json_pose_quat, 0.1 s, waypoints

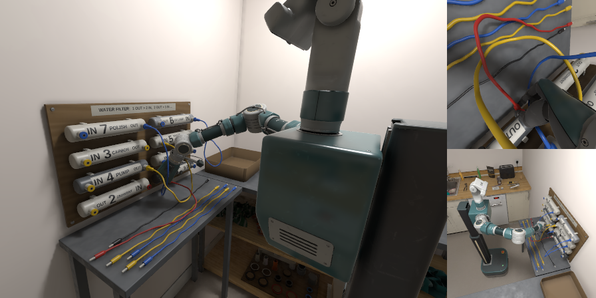R 692 -136 97, 64 -41 -65, -8 81 -58, 0, tips 14 36 124, 16 58 126, 7 45 63, -10 43 56, -22 42 51. Base. Camera -33 411 505, 58 -77 -27, -79 -61 5
{"arm": {"position": [0.692, -0.136, 0.097], "rotation": [0.313, -0.141, 0.898, -0.276], "gripper": 0.000, "thumb": [0.014, 0.036, 0.124], "index": [0.016, 0.058, 0.126], "middle": [0.007, 0.045, 0.063], "ring": [-0.010, 0.043, 0.056], "little": [-0.022, 0.042, 0.051]}, "base": [0.000, 0.000, 0.000]}

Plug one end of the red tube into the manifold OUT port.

{"arm": {"position": [0.700, -0.135, 0.096], "rotation": [0.311, -0.142, 0.898, -0.276], "gripper": 0.001, "thumb": [0.020, 0.071, 0.107], "index": [0.023, 0.024, 0.107], "ring": [-0.010, 0.043, 0.057], "little": [-0.021, 0.042, 0.051]}, "base": [0.000, 0.000, 0.001]}
